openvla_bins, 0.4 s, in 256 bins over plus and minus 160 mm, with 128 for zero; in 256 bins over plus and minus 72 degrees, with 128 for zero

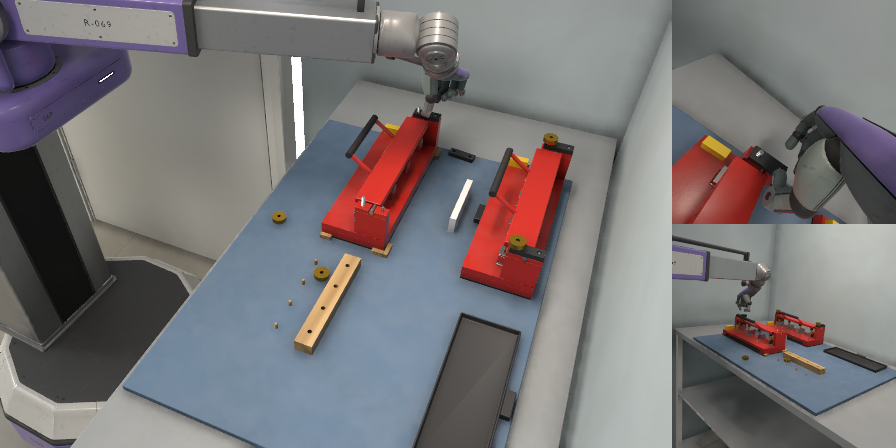R 193 -231 1241, -3 74 67, 41 -61 68, 13, tips 17 25 104, 17 70 106, 6 36 86, -9 32 77, -18 32 67. Base. Camera 820, 0 -72 -69

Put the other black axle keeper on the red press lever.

168 151 139 125 141 125 36 128 128 128 128 128 128 128 128 128 128 128 128 128 128 130 128 128 128
